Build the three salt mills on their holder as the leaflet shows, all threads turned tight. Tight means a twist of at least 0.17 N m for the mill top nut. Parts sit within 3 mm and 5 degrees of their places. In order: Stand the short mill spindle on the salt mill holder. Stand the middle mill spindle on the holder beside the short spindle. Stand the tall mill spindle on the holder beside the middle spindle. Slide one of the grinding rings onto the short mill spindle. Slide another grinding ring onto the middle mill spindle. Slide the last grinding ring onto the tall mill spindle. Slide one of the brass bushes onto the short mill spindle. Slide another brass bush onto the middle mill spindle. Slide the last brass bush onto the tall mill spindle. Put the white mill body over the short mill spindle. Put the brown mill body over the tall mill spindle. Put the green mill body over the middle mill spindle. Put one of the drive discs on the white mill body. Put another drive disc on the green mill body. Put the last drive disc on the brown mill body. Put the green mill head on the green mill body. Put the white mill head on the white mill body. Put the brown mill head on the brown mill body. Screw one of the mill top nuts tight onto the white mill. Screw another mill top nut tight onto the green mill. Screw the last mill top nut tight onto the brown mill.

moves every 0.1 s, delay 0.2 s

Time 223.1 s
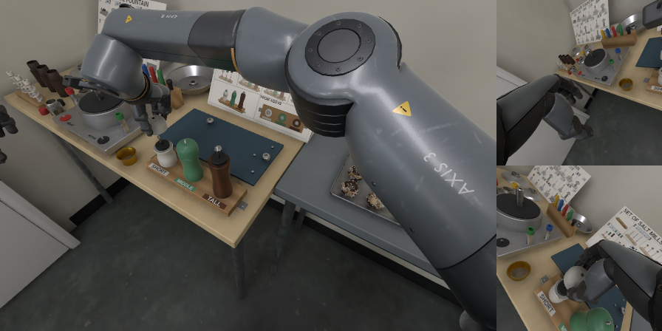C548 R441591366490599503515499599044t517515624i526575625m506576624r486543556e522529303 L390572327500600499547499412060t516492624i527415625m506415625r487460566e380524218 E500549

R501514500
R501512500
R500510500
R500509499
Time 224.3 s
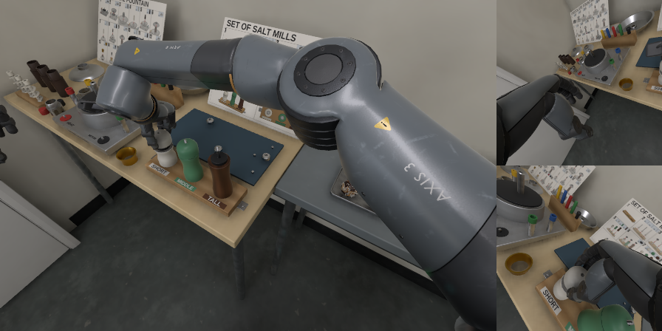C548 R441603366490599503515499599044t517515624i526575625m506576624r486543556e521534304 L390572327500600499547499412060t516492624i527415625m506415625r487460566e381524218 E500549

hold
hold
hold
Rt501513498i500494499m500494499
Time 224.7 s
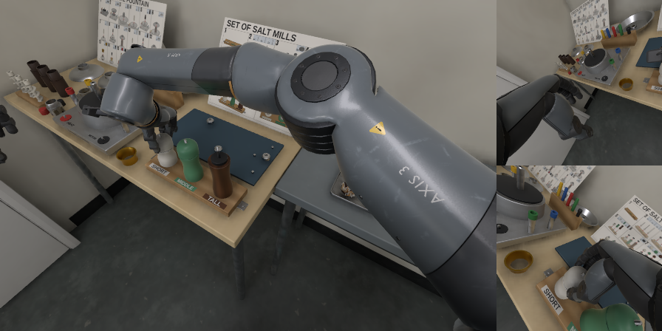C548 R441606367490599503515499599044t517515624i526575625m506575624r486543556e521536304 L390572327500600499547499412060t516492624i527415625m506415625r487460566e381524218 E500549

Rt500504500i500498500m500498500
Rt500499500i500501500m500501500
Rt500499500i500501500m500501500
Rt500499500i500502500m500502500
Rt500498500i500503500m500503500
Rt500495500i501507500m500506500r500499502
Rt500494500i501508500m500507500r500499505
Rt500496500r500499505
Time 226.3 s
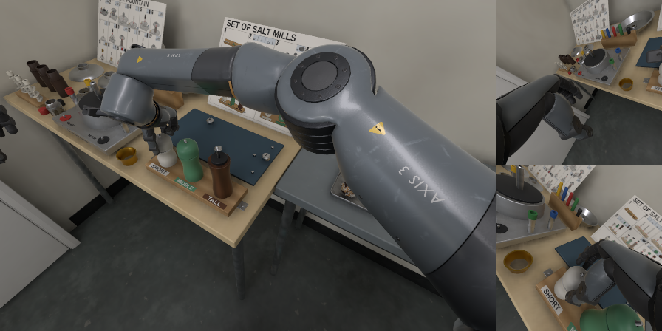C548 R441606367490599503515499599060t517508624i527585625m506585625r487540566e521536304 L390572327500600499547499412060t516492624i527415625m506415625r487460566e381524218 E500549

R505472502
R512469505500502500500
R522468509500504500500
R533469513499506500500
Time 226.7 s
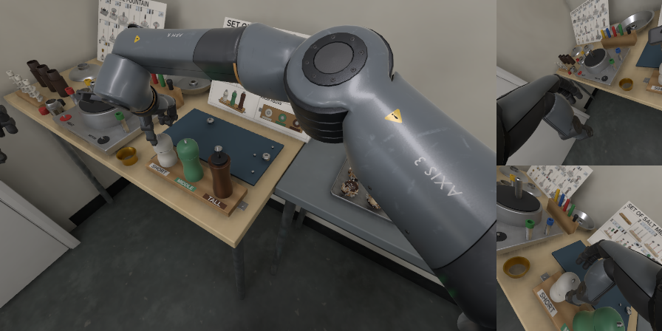C548 R443596367490599503516499599060t517508624i527585625m506585625r487540567e523532304 L390572327500600499547499412060t516492624i527415625m506415625r487460566e381524218 E500549

R542475511499506500500
R548482507500507500500
R552490501500507500500
R554497497499507499500e543481499
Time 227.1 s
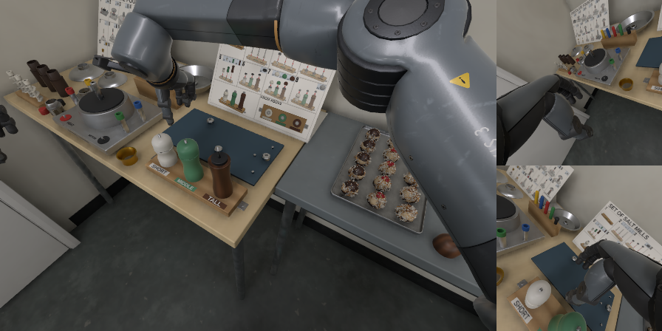C548 R458584372490599504524499597060t517509624i527585625m506585625r487540567e534523306 L390572327500600499547499412060t516492624i527415625m506415625r487460566e381524218 E500549

R555500495499507499500
R555501495499507500500
R556501495499506500500
R556501495499506499500
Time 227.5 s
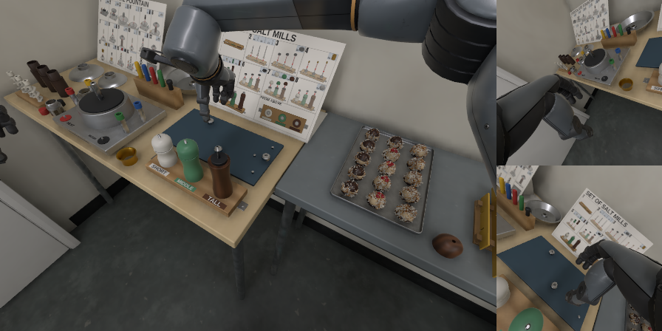C548 R481583371490599505534499594060t517509624i527585625m506585625r487540567e553515306 L390572327500600499547499412060t516492624i527415625m506415625r487460566e381524218 E500549

R556500495500507499500
R555500495500507499500
R555501494499507500500
R555501492499507500500e537496480
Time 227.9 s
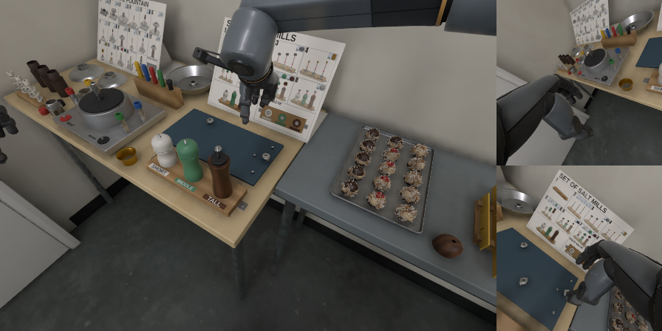C548 R505583369491599506543499590060t517509624i527585625m506585625r487540567e572511302 L390572327500600499547499412060t516492624i527415625m506415625r487460566e380524218 E500549

R555502489499507499500e535496478
R553502487499507499500e535498476
R552503484500507500500e534501474
R551504482500507500500
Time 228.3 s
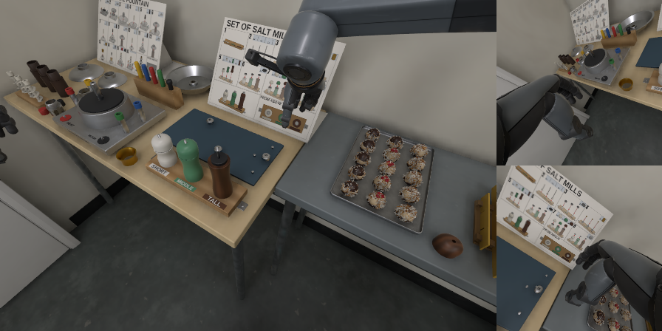C548 R529583365491599506552499585060t517509624i527585625m506585625r487540567e588510293 L390572327500600499547499412060t516492624i527415625m506415625r487460566e380524218 E500549

R550505479499507500500
R550506476499507499500
R549507474499507499500
R547507473500507500500
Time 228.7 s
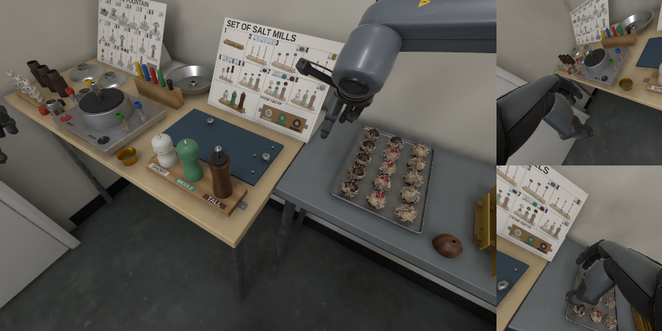C548 R551585357491599507561500579060t517509624i527585625m506585625r487540567e604511280 L390572327500600499547499412060t516492624i527415625m506415625r487460566e381524218 E500549

R546507472500507500500
R547507472499508500500
R547507472499508500500
R546508472499507499500
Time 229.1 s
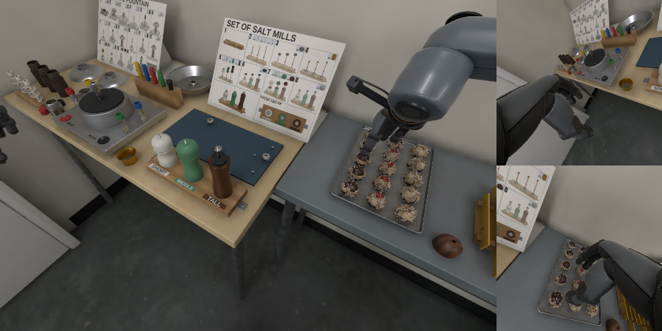C548 R572589345492599508569499572060t517508624i527585625m506585625r487540567e617517262 L390572327500600499547499412060t516492624i527415625m506415625r487460566e381524218 E500549

R545509470499507499500
R543511468500507500500e507527447
R539512467500506500500e502529447
R534514466499505500500
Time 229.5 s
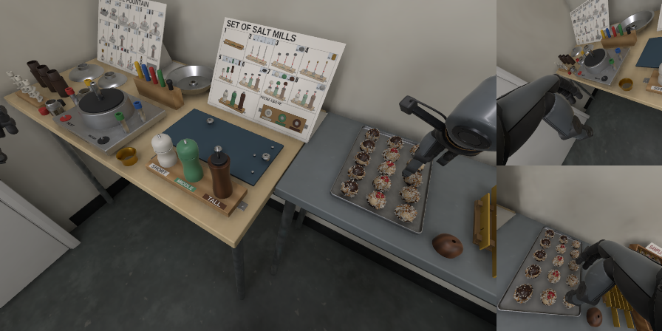C548 R592592332493599509577500564060t517509624i527585625m506585625r487540567e624526241 L390572327500600499547499412060t516492624i527415625m506415625r487460566e381524218 E500549

R530516465499504499500
R526516465500504499500e486510454
R524517464500504500500e482497457
R522518464499503500500e480487462
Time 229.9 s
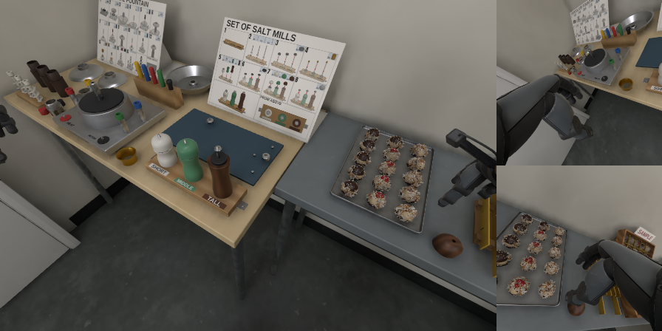C548 R607599318494599509581500559060t517509624i527585625m506585625r487540567e623538218 L390572327500600499547499412060t516492624i527415625m506415625r487460566e380524218 E500549

R520521468500502500500e481481472
R516525474500503500500e486480485
R508527487e498482504
R500525500e508487519
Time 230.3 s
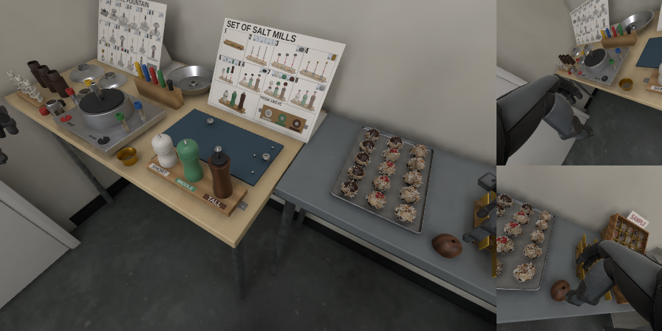C548 R616608303494599510584500555060t517509624i527585625m506585625r487540567e615534202 L390572327500600499547499412060t516492624i527415625m506415625r487460566e381525219 E500549

R498516505
hold
hold
hold
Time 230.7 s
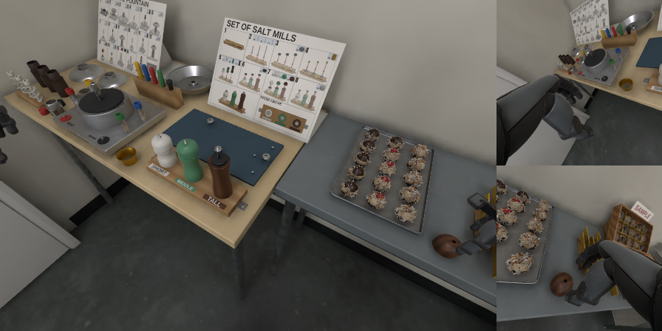C548 R617617302494599509584500554060t517509624i527585625m506585625r487540567e615528205 L390572327500600499547499412060t516492624i527415625m506415625r487460566e380524218 E500549

hold
R494507504
R490515508
R492517507
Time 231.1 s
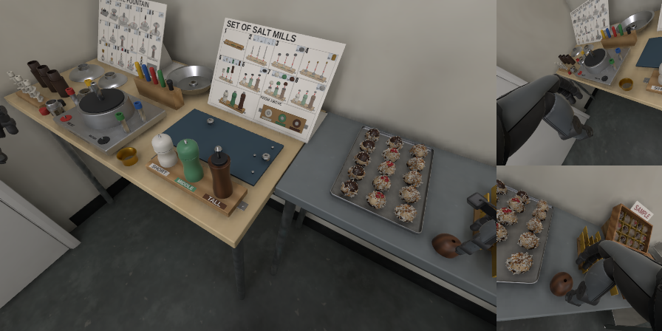C548 R617617303494599510584500554060t517509624i527585625m506585625r487540567e616528206 L390572327500600499547499412060t516492624i527415625m506415625r487460566e381524219 E500549

R496516503
R498515501
R499514500
R500509500
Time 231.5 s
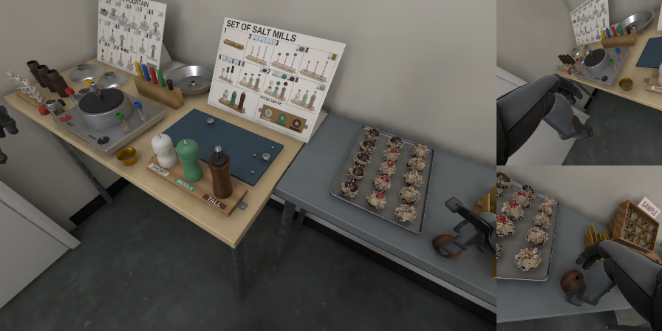C548 R614624305494599509584500554060t517509624i527585625m506585625r487540567e620528214 L390572327500600499547499412060t516492624i527415625m506415625r487460566e380524218 E500549

hold
hold
hold
R501489501t500502500i500498500m500497500
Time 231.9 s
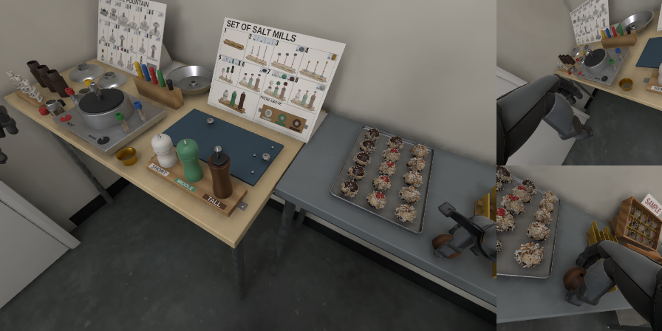C548 R613627305494599509584500554060t517509624i527585625m506585625r487540567e621528218 L390572327500600499547499412060t516492624i527415625m506415625r487460566e380524218 E500549

R502477503t500504500i500496500m500495500e494502483
R502469504t500504500i500496500m500495500e492502479
R500465506t500504500i500495500m500495500e493502483
R495467512500499500500t500504500i500495500m500495500
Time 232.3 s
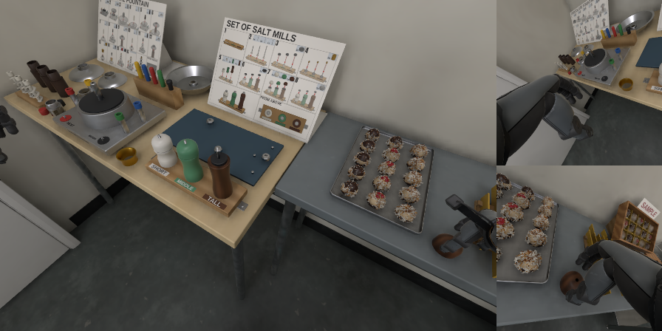C548 R614620306494599509584500554055t517511624i527582625m506581625r487540567e620528214 L390572327500600499547499412060t516492624i527415625m506415625r487460566e380524218 E500549

R488471521t500504500i500495500m500495500
R480479531500499500500t500504500i500495500m500495500
R473485537500498500500t500504500i499495500m500495500
R470487539500498500500t500504500i499495500m500495500
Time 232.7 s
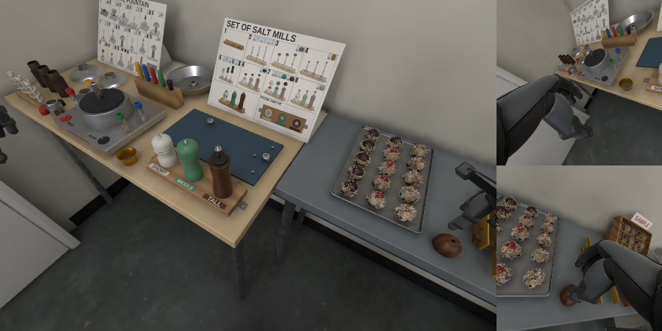C548 R611607313494599510584500554045t517515624i526577625m506575625r487540567e619529213 L390572327500600499547499412060t516492624i527415625m506415625r487460566e381524219 E500549

R468487536500498500500t500504500i499494500m500495500
R465486533500498500500t500505500i499494500m500495500
R462484531500498500500t500505500i499494500m500495500
R459482529500498500500t500505500i499494500m500495500
